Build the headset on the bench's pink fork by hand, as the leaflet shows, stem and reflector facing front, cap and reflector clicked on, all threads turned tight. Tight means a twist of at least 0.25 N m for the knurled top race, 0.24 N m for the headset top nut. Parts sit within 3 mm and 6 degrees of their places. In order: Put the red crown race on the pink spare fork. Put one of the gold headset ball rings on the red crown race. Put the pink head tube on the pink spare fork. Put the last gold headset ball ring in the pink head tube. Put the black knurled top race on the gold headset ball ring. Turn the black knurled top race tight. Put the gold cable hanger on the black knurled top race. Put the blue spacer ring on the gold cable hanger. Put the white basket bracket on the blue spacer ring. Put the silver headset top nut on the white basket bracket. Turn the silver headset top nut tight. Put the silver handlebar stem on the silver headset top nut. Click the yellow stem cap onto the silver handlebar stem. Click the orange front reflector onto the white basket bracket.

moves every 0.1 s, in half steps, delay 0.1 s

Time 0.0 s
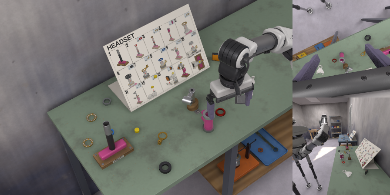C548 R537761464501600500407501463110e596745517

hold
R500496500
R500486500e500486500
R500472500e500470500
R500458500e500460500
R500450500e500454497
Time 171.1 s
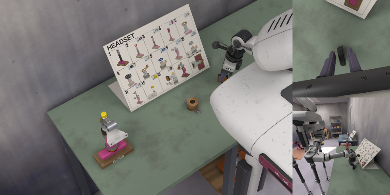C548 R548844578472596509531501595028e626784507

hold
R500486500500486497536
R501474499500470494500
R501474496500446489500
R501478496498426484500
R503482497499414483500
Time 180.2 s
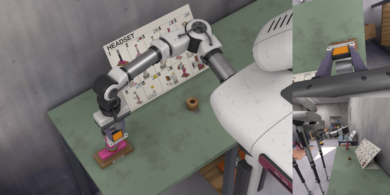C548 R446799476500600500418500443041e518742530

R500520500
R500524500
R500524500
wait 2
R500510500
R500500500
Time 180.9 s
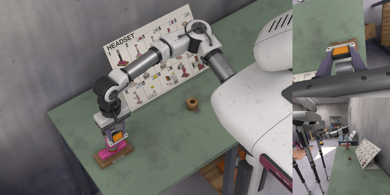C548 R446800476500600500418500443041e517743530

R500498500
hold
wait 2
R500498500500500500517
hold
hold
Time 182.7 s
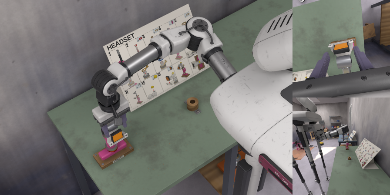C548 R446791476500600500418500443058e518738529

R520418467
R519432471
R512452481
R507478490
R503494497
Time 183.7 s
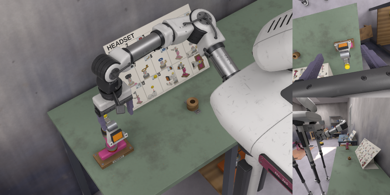C548 R451771469500600500418500443090e519728525

hold
hold
hold
hold
hold
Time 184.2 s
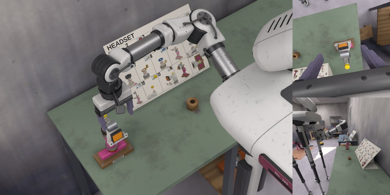C548 R451771469500600500418500443090e519728525

done
